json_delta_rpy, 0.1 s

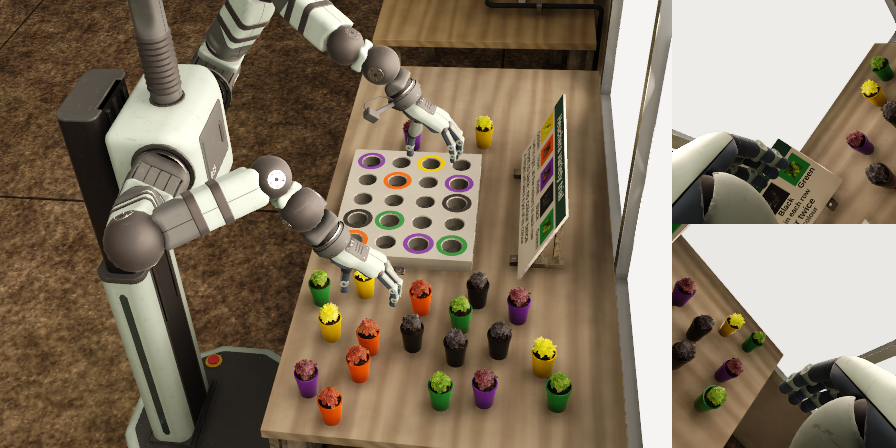R 485 -337 299, -1 0 -100, 100 -4 -1, 71, tips 13 -2 105, 18 81 106, 3 81 105, -10 83 102. L 561 -7 341, 0 1 -100, -99 13 0, 72, tips 13 2 105, 18 -81 106, 3 -83 105, -10 -83 102. Base. Camera 692 -1399 1370, -18 74 -65, 98 17 -8

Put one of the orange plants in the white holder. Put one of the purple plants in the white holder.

{"right": {"position": {"x": 16.5, "y": 1.3, "z": -12.1}, "rotation": {"roll": 0.0, "pitch": 0.2, "yaw": -1.1}, "grip": 0.82, "thumb": {"thumb_x": 0.1, "thumb_y": 3.6, "thumb_z": 0.5}, "index": {"index_x": 0.0, "index_y": -1.9, "index_z": -0.1}, "middle": {"middle_x": 0.0, "middle_y": -1.2, "middle_z": 0.0}, "ring": {"ring_x": 0.0, "ring_y": -1.0, "ring_z": 0.0}}, "left": {"position": {"x": -8.2, "y": -16.2, "z": -14.8}, "rotation": {"roll": 0.1, "pitch": 0.0, "yaw": -2.9}, "grip": 0.84, "thumb": {"thumb_x": 0.1, "thumb_y": -2.6, "thumb_z": 0.6}, "index": {"index_x": 0.0, "index_y": 1.3, "index_z": 0.6}, "middle": {"middle_x": 0.0, "middle_y": 0.9, "middle_z": 0.0}, "ring": {"ring_x": 0.0, "ring_y": 1.2, "ring_z": 0.0}}}
